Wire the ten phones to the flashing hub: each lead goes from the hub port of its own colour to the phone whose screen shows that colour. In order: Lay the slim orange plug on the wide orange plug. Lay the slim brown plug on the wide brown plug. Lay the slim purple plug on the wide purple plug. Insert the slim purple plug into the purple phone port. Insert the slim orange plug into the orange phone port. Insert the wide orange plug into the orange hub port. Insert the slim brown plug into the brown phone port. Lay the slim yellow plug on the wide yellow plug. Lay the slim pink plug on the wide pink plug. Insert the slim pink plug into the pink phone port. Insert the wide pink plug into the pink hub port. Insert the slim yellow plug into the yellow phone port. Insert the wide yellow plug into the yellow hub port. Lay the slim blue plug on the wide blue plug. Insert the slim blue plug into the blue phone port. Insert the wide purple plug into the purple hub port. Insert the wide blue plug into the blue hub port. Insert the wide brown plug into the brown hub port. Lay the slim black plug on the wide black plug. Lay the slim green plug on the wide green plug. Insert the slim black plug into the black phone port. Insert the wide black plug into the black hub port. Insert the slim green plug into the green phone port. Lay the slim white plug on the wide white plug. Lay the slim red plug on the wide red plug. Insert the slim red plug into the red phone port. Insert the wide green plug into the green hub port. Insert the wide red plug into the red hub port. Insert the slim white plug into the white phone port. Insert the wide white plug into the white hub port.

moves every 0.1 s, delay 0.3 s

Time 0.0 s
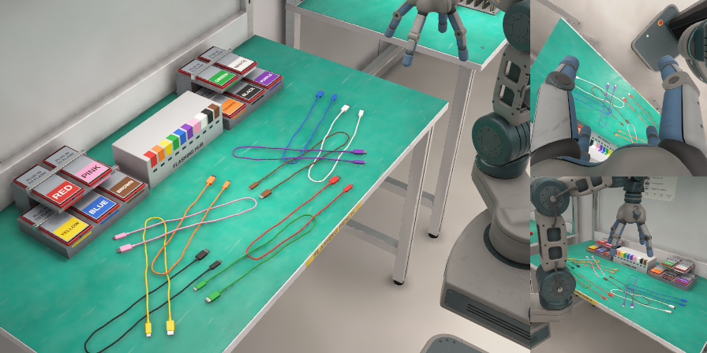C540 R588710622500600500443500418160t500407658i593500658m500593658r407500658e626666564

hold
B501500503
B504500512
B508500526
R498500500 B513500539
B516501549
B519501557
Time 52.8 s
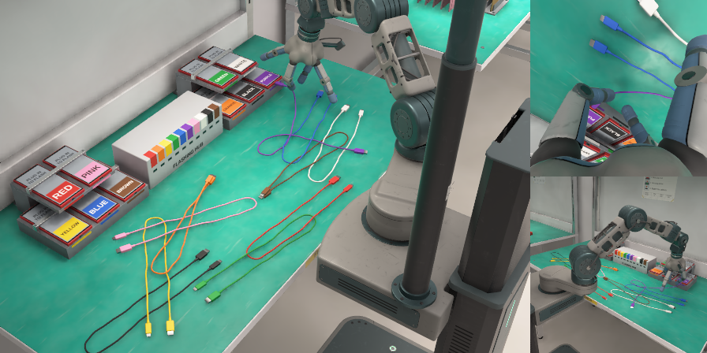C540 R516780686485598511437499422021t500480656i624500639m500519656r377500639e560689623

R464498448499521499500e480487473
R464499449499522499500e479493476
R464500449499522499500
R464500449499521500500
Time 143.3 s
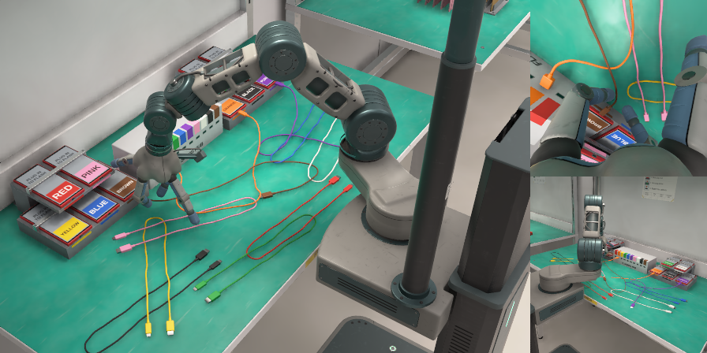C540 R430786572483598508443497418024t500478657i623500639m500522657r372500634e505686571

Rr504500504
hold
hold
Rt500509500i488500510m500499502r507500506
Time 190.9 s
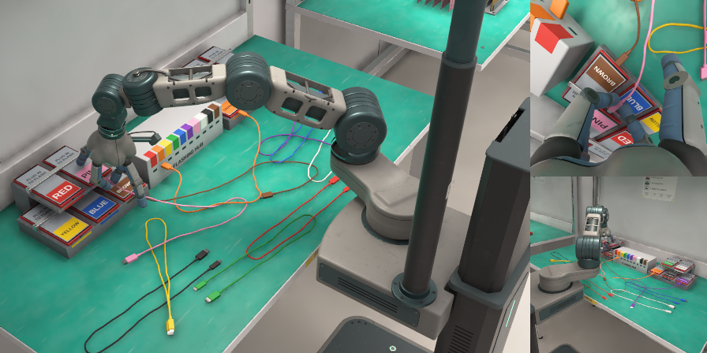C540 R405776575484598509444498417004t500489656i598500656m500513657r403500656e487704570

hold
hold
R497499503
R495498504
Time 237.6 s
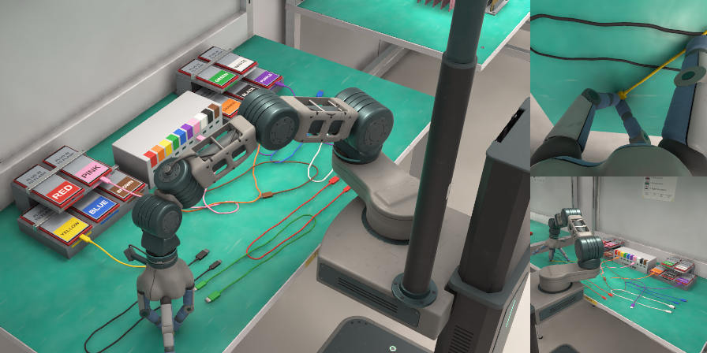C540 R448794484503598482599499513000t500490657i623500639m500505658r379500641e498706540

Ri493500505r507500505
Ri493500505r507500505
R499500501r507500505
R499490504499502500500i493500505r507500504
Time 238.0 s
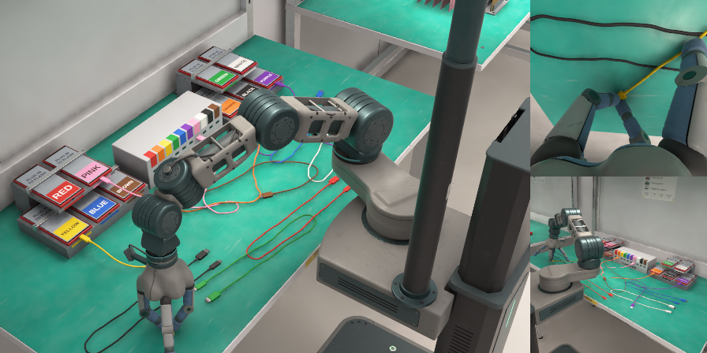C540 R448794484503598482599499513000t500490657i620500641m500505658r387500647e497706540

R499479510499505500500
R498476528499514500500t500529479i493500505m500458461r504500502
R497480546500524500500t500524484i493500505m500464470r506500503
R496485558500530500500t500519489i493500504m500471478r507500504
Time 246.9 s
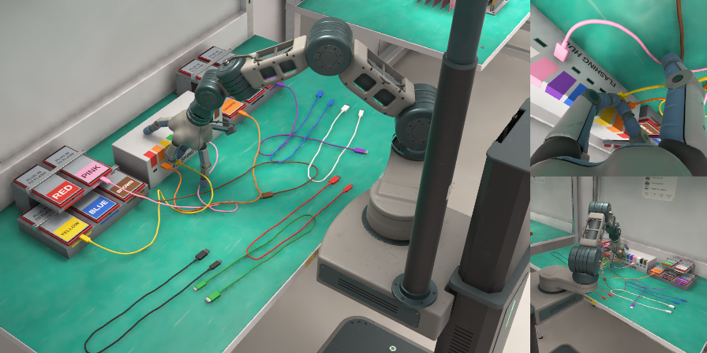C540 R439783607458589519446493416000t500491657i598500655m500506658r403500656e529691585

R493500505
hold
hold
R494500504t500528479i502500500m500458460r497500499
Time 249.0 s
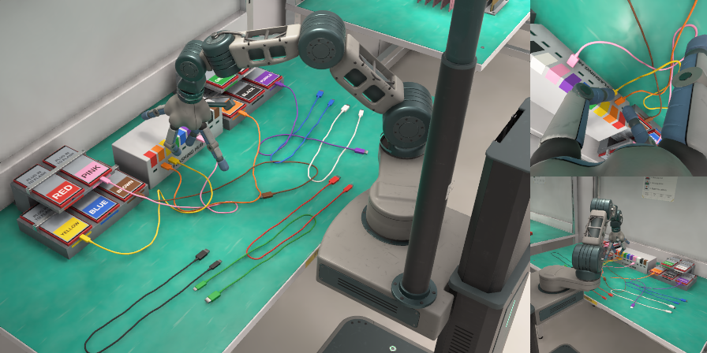C540 R445771603483598511444499417026t500478657i624500638m500523657r376500638e525688586

Rt500499500
Rt500490504i496500504m500510504r504500504
Rt500467507i486500511m500533507r514500511
Rt500447503i476500516m500556503r524500516
Rt500446496i475500515m500559496r526500515
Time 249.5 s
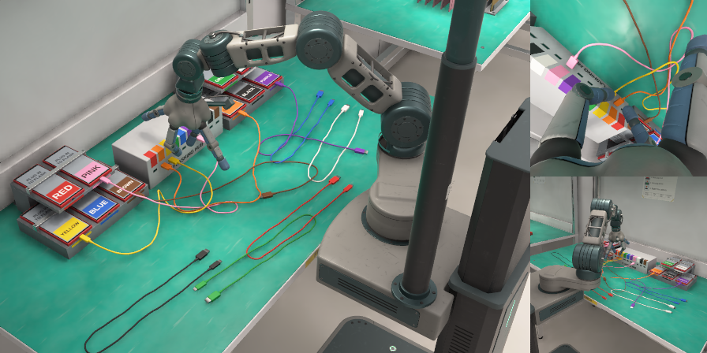C540 R446771603485598510444500417027t500477658i624500638m500523658r376500638e524688586

Rt500462493i482500509m500541493
hold
Ri496500502r504500502
Rm500503499
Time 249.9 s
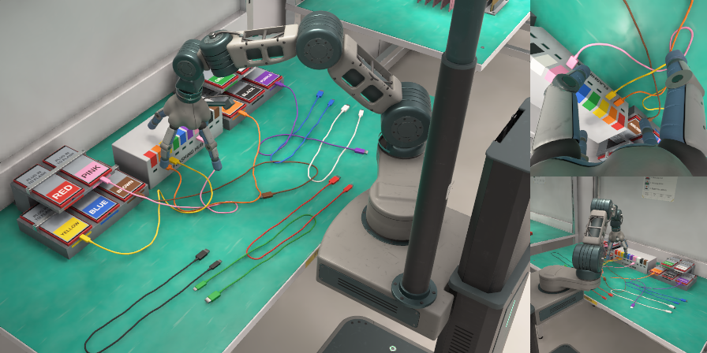C540 R446771603485598510444500417128t500425662i603500653m500572663r397500653e524688586

R501500500t500505500i493500501m500495500r507500501
R504501503499499499500t500512500i487500500m500488500r513500500
R507501506499498499500t500512500
R510500510500497500500t500511499i490500499m500489499r511500499
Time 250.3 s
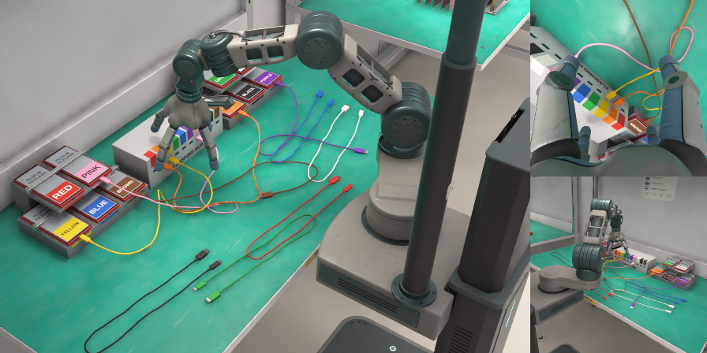C540 R446771603485598510444500417160t500407658i594500657m500593658r406500657e524688586

R513500511500496500500t500511500i489500500m500489500r511500500
R516500513499495499500t500512500i488500500m500489500r512500500
R518500515499495499500t500512500i488500500m500488500r512500500
R520500517500494499500t500511500i489500500m500489500r512500500
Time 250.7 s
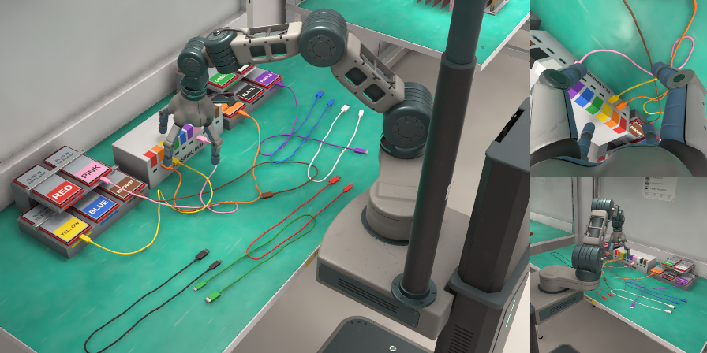C540 R449771606486599509447500416136t500423657i579500658m500578658r421500657e526688587

R522500518500494499500t500512500i489500500m500489500r512500500
R522501519499494499500t500512500i488500500m500489500r512500500
R522501520499494499500t500512500i488500500m500489500r512500500
R522501519499494498500t500512500i488500500m500488500r512500500
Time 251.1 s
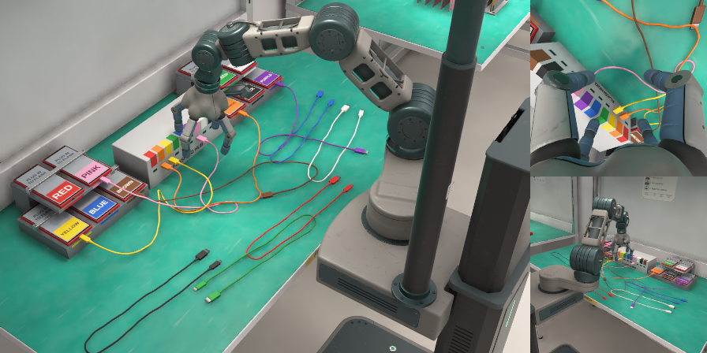C540 R457771612486599507454500411108t500438658i565500658m500565658r436500658e532686590

R522500518500494498500t500512500i488500500m500488500r512500500
R522500518500493499500t500512500i488500500m500488500r512500500e515500507
R522500519499493499500t500513500i487500500m500487500r512500500e515502508
R522500519499494499500t500513500i487500500m500487500r512500500
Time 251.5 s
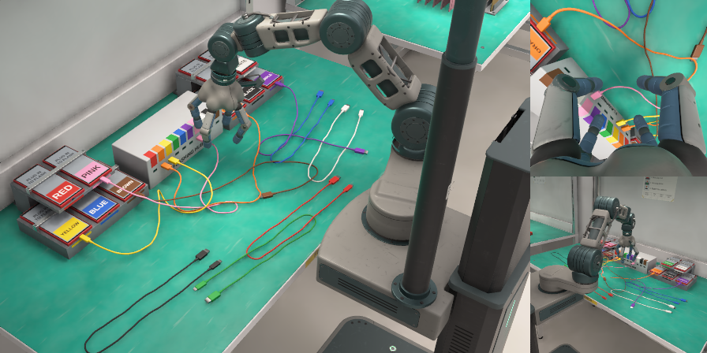C540 R466772620488599505462500407079t500453658i551500658m500551658r450500658e538684594

R521500518500494499500t500513500i487500500m500487500r512500500
R521501518500494499500i487500500m500487500r513500500
R522501519500494499500t500506500i487500500m500487500r512500500
R522501519499494498500t500505498i493500498m500493498r506500498
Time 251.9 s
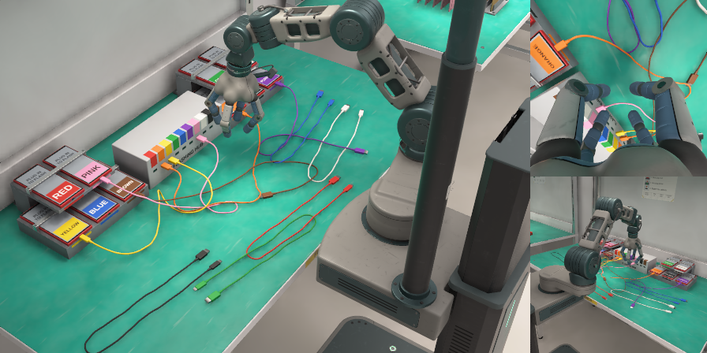C540 R475772628488599503471500404047t500470658i536500658m500536658r464500658e544684597

R522500519500494498500t500516493i480500490m500480490r520500490
R521500518500493499500t500505498i492500497m500492497r508500497
R522501518500493499500t500509496i483500493m500483493r516500493
R522501519500494499500t500492504i508500505m500508505r492500505
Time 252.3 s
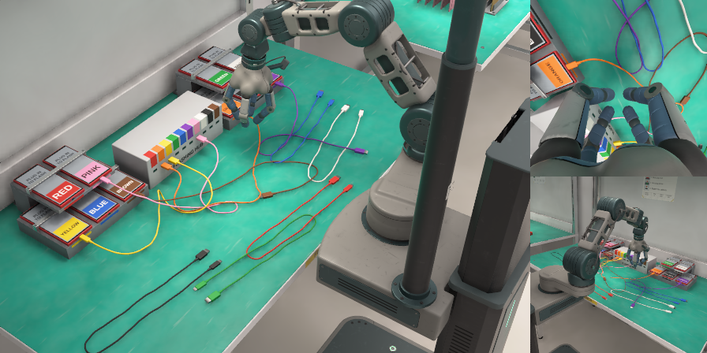C540 R485772636490600502480500402024t500479657i523500657m500523657r477500657e549683600

R522500519500494499500m500509505r491500505
R521500518500494498500
R522500518500494498500t500497501
R522501519500494499500e511506507
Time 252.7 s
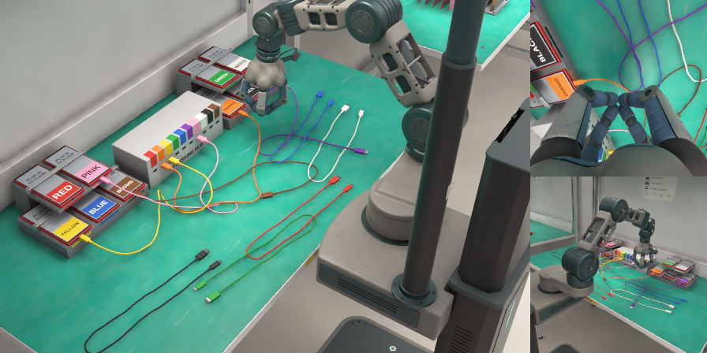C540 R493772644491600501489500401007t500486654i512500653m500512653r488500653e554683603

R522501519500494499500
R522500518500494499500
R521501518500493499500
R522501518500493499500
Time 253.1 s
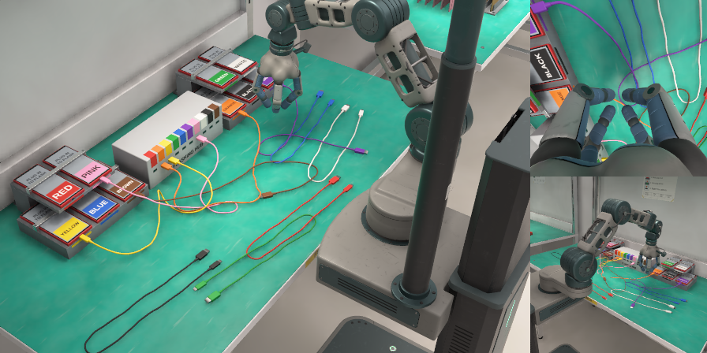C540 R502772652493600500498500400023t500479657i521500657m500521657r479500657e558684606

R522500518500494498500
R521500518500494498500
R521500519501494499500
R522501519501494499500
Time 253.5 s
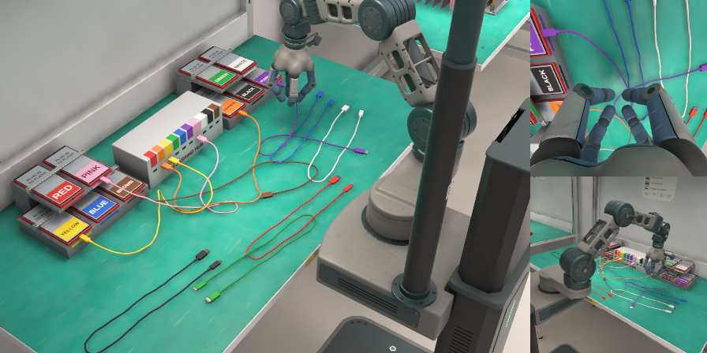C540 R513773661495600499509500400023t500479657i521500657m500521657r479500657e561686609

R522501518500494499500
R521501518500493499500
R521500518501493499500
R521500518501494498500
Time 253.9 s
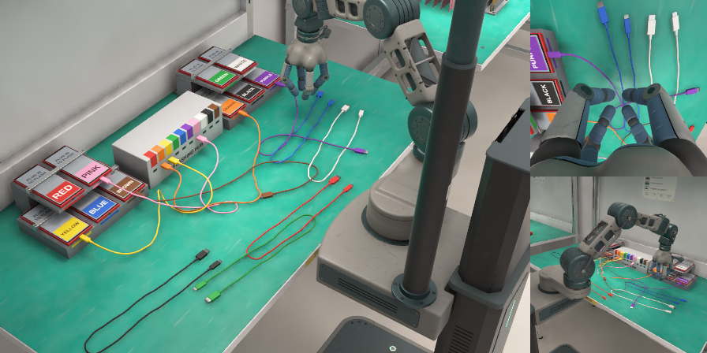C540 R522773669497600499518500402023t500479657i521500657m500521657r479500657e564687613

R522502518500494498500
R520506518500494499500e507510509
R519509516501495499500e508514507
R513512511501496499500e508523504
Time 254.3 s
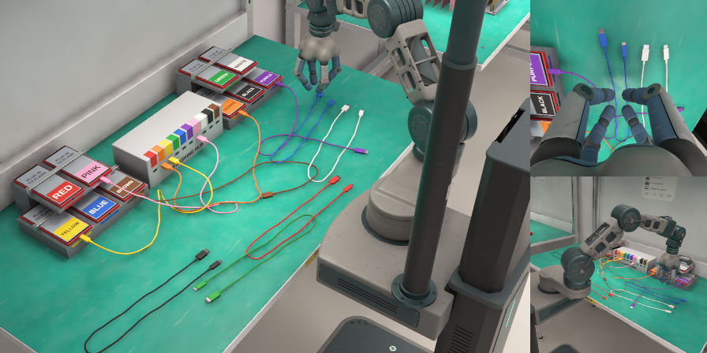C540 R531773676499600499528500404023t500479657i521500657m500521657r479500657e567688616

R506514507e507534503
R503515505500499500500e508552501
R503513502e508553498
R503511499e505531497
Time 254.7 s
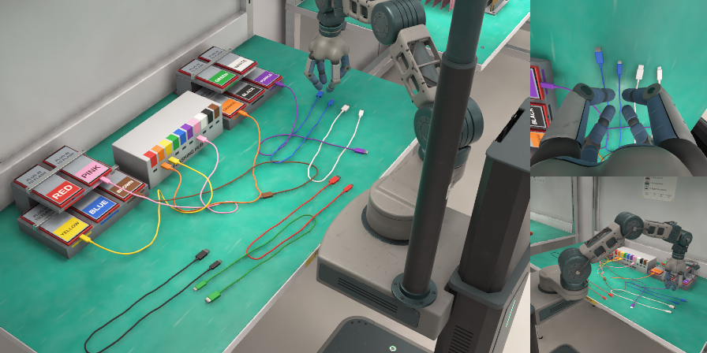C540 R538777683500600500535500406023t500479657i521500657m500521657r479500657e570695620

R500507499e502512498
R499504500e501508499
Re500508501
R500500500
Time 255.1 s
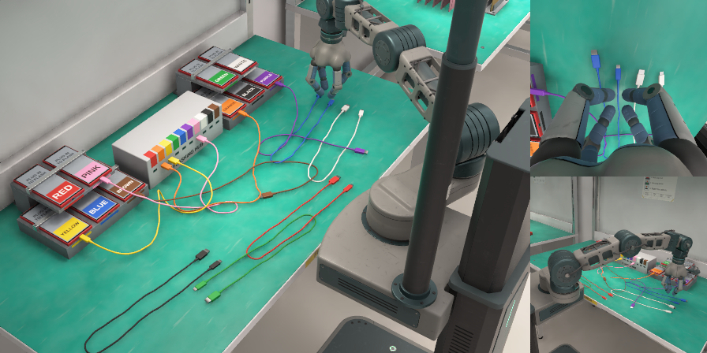C540 R539783683500600500535500406023t500478657i521500657m500521657r479500657e573713620

hold
hold
hold
R502504506
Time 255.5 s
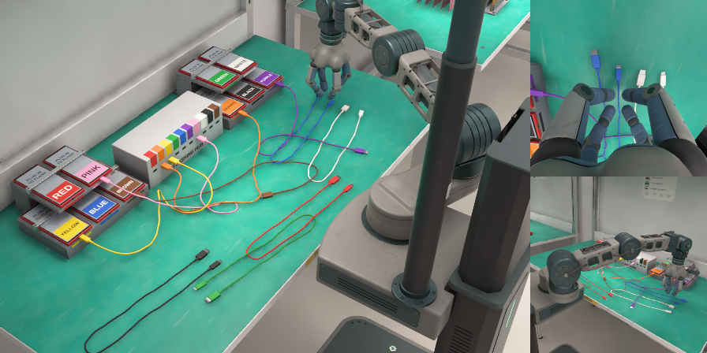C540 R539783683500600500535500406023t500478657i521500657m500521657r479500657e573716620

R505508511
R507513515
R508518517
R507521516
R504520509
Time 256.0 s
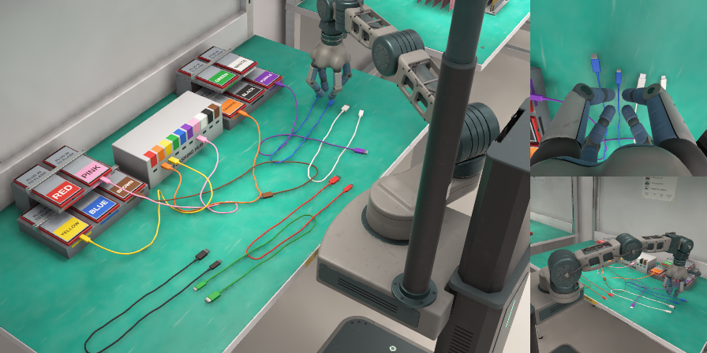C540 R539784685500600500535500406023t500478657i521500657m500521657r479500657e573717622

R501515503
R499509500
R500505500
hold
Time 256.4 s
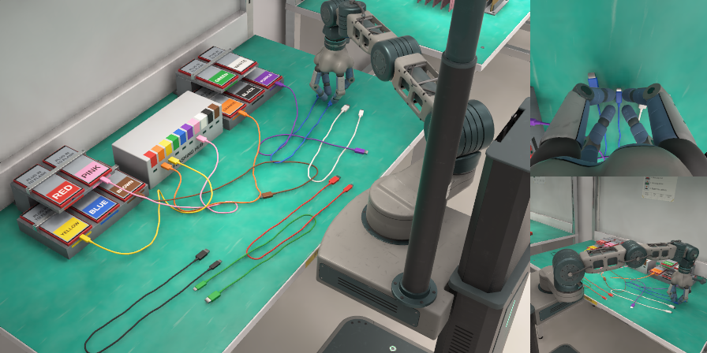C540 R542793692499600499535499406023t500478657i521500657m500521657r479500657e573725627

hold
hold
Rt500505500i495500500m500495500r504500500
hold
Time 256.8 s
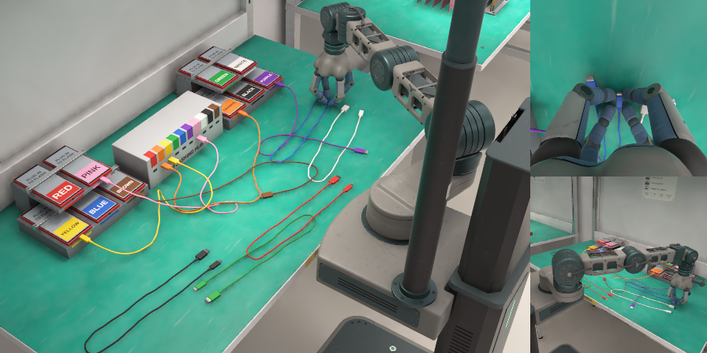C540 R542796692500600500535500406023t500479657i521500657m500521657r479500657e573730626

Rt500505500i495500500m500495500r504500500
Rt500500499i499500500m500499500r502500500
Rt500504497i493500496m500493496r506500497
Rt500505497i491500495m500491495r507500496
Ri492500496m500492496
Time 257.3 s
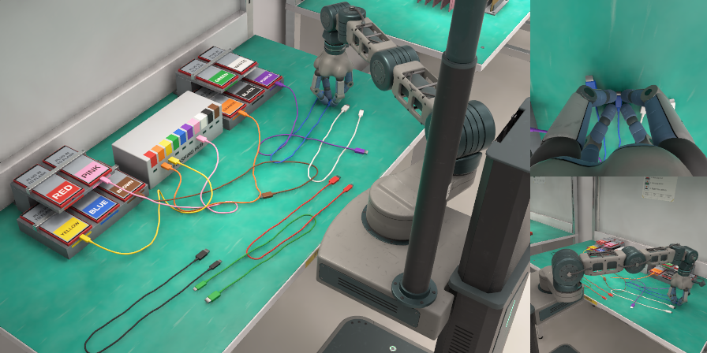C540 R542796692500600500535500406016t500482658i518500658m500518658r482500658e573730626

Rt500503499r505500497
Rt500503499i495500498m500494497r506500497
Rt500503499i494500497m500493497r507500497
Rt500504498i493500496m500492496r508500496
R497497501i492500496m500491495r509500495
R492488503500499499500t500505498i491500496m500490495r510500495
R486483505501497499500t500506497i490500494m500489494r512500494
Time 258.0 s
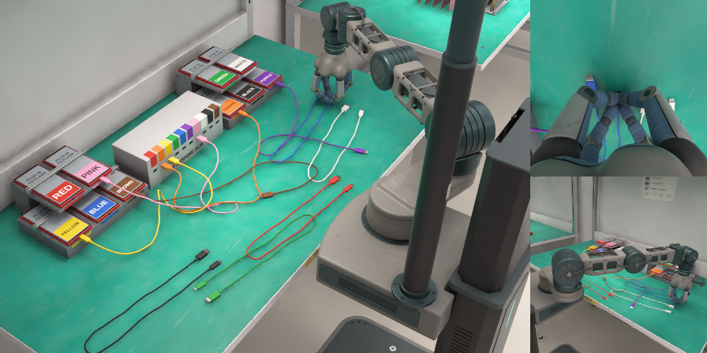C540 R542795692500600500535500406008t500487655i513500655m500513656r485500655e573730626

R479486506501495500500i488500493m500487493r513500493
R479492506500495500500t500507496i487500493m500486492r514500492
R484495505500496499500
R492498503
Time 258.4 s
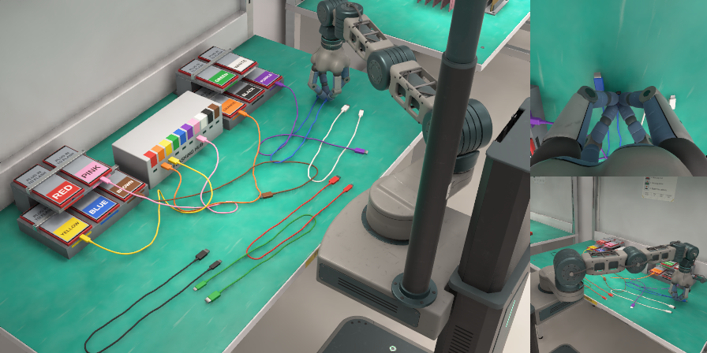C540 R540792692500600500536500407007t500487655i513500655m500513655r485500656e571731628

R497500501500499500500
R499500500e505490503
Re506492504
hold
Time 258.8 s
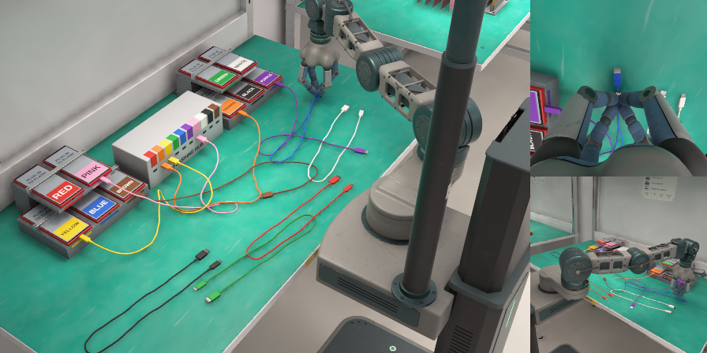C540 R533789694500600500542500409007t500487655i513500655m500513655r485500656e565735631

hold
hold
hold
hold
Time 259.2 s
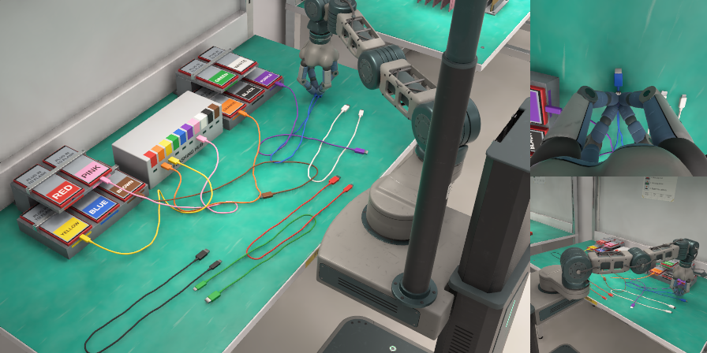C540 R532789695500600500543500410007t500487655i513500655m500513655r485500656e567733633

R502503506
R504507512500501500500
R504509513
R503507510
